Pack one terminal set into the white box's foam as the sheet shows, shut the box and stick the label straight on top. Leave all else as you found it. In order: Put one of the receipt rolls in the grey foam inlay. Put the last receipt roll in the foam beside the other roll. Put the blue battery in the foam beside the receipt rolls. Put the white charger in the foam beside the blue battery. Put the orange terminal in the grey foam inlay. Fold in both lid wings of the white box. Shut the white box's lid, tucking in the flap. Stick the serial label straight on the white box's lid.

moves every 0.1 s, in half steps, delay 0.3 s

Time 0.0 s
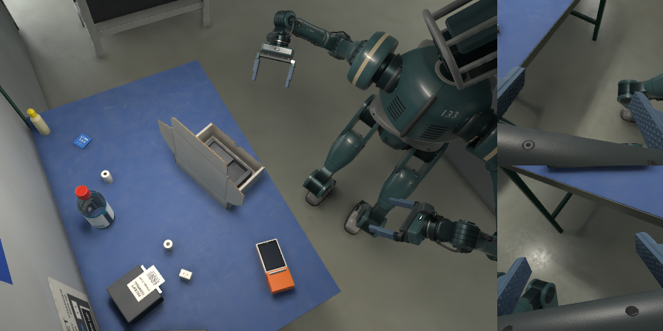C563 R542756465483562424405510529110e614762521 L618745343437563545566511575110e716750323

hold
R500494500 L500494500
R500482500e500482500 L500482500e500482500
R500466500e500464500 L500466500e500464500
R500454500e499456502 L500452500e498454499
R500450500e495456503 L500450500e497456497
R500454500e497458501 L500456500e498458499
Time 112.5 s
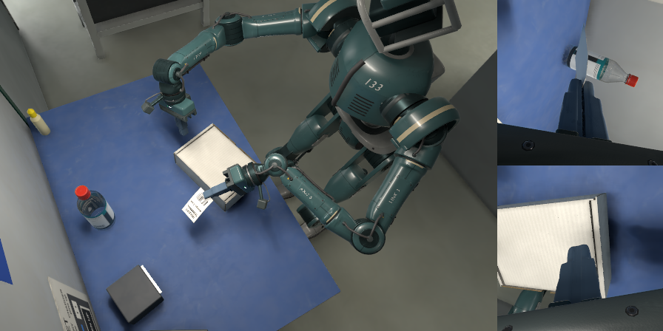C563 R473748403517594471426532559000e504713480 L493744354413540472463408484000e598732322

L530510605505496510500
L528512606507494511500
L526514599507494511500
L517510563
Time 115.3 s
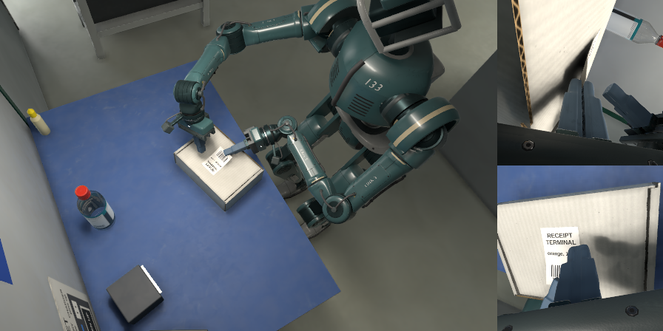C563 R488756392518594470426533558000e506719476 L505763397410531470476406475000e591751347

R515526486
R506528494
R503526499
R500516500
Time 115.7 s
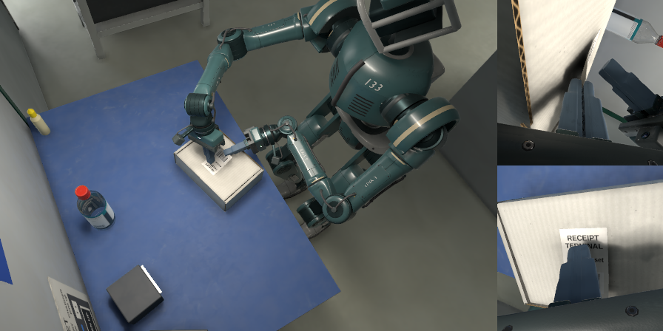C563 R495761385518594470426533558000e507722472 L505763397410531470476406475000e591751347

R500506500
hold
hold
L500498500500500500513
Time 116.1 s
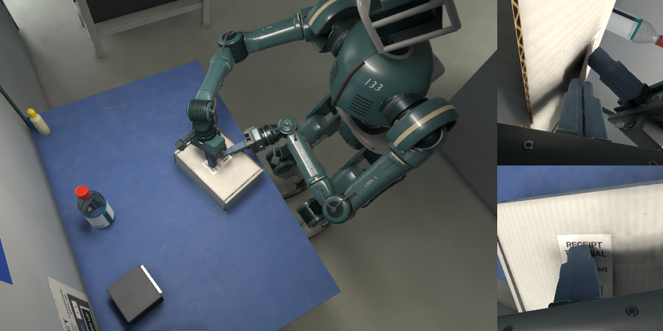C563 R496765385518594470426533558000e508724472 L505763397410531470476406475000e591751347

L500496500
L500494500
L500494500
hold
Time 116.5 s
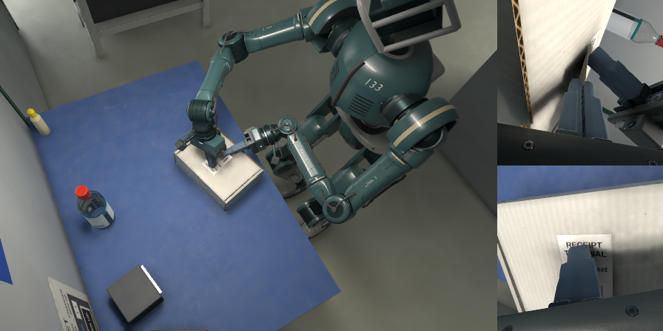C563 R496765385518594470426533558000e508724472 L505763397410531470476406475004e591751347

L504498501
L521496507
L537492515
L547490518
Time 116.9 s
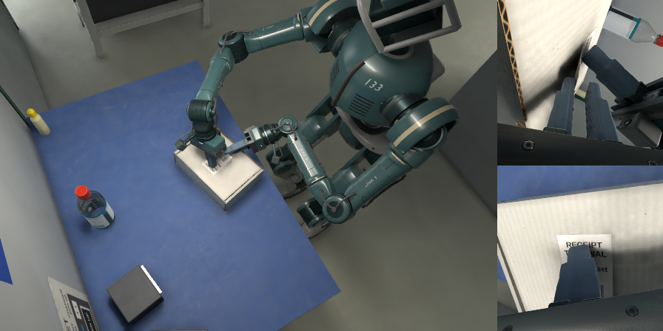C563 R496765385518594470426533558000e508724472 L505761397410531470476406475013e591751347

R502500501 L548490514498500499537e509506499
R508488507 L545488492e515498480
R514476515 L539488465
R520482522 L539490454
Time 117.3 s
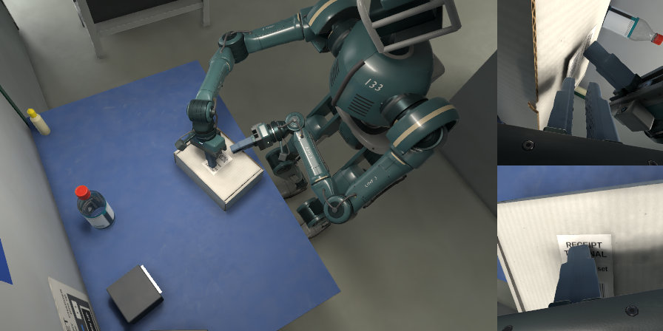C563 R496765385518594470426533558000e508724472 L512760399410531470476406475013e592752348

R523502525 L539490452
R515520518 L539488452
R504526506 L539488454
R500518500 L539490452e539482452
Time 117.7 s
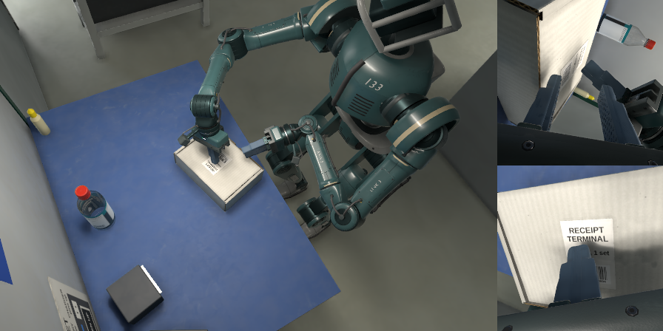C563 R499762387517594470426532558000e508723476 L522757394410531470476406476044e598752341

R500504500 L536492455e538480456
R503490503500498500500 L522494472
R508476507
R516476516
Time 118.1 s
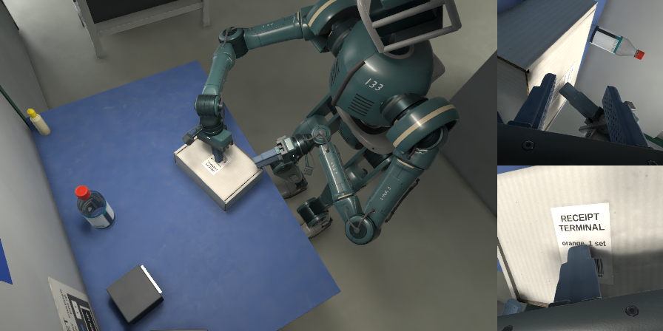C563 R501766390518594470426533558000e508725478 L531755383410531470476406476050e607749331

R522488522
R520506522
R515516513
R506522506
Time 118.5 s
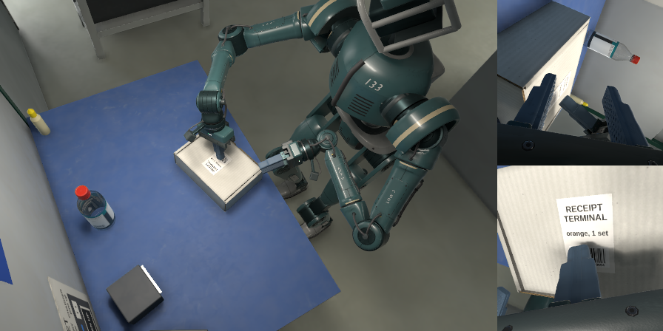C563 R503762391518594470425533558000e508724480 L533754380410531470476406475050e610747327

R501522503
R500514500
hold
R500506500
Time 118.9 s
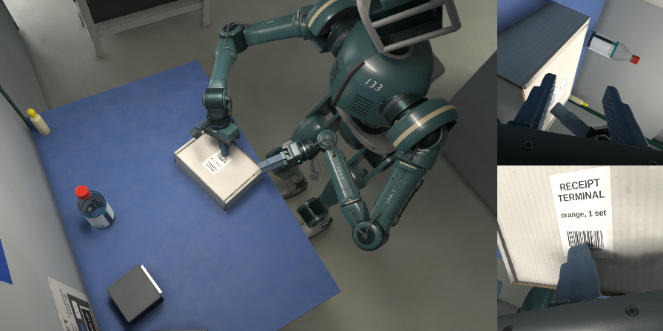C563 R506765395518594470425533558000e509726484 L533754380410531469476406475050e610747327

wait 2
R499478502
R497450508500500500540
R490430524500502500540
R485426544500500500540
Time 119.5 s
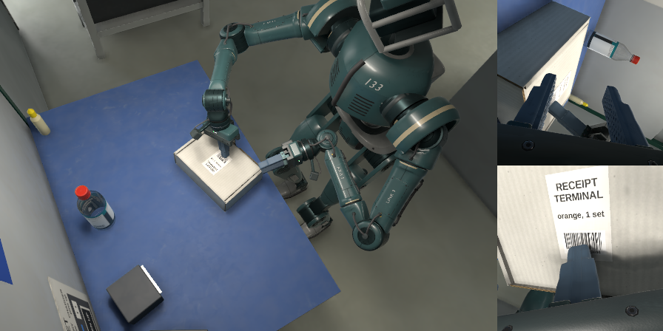C563 R506766395518594470425533558000e509726484 L533754380410531469476406476050e610747327

R479424556500500500538
R478426564
R477426568
R478432564
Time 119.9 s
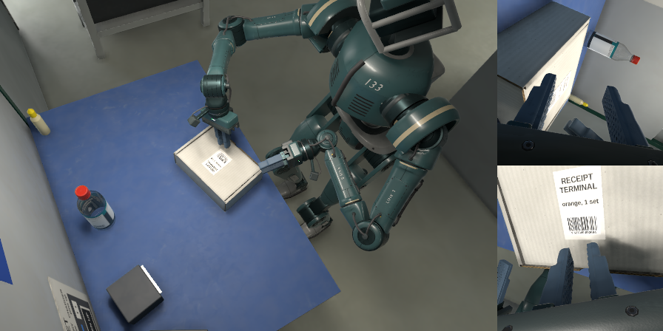C563 R504753400517594470425533558021e507721488 L533754380410531469476406475050e610747327

R485458539
R496486513
R500500500
hold
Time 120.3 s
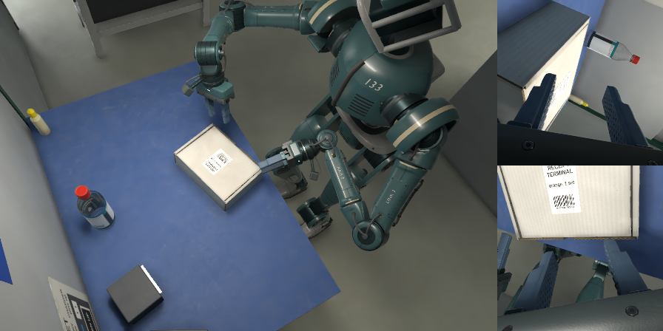C563 R499737414517594470425532558050e507713498 L533754380410531469476406476050e610747327

hold
hold
hold
hold
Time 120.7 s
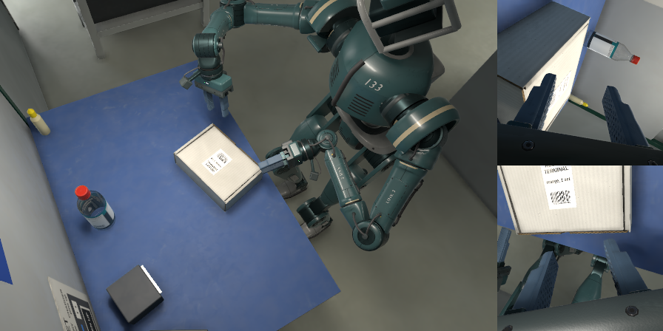C563 R499735416517594470425533558050e507712499 L533754380410531469476406476050e610747327

hold
hold
hold
hold
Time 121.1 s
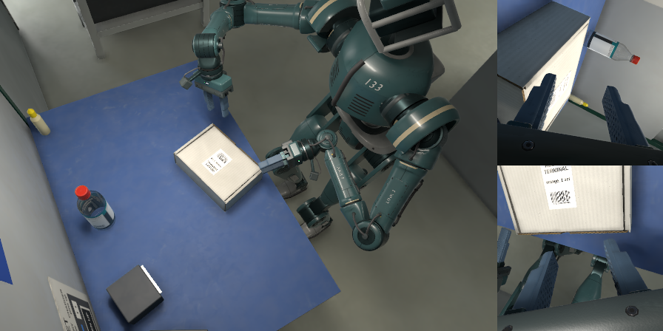C563 R499735416517594470425532558050e507712499 L533754380410531469476406475050e610747327

done
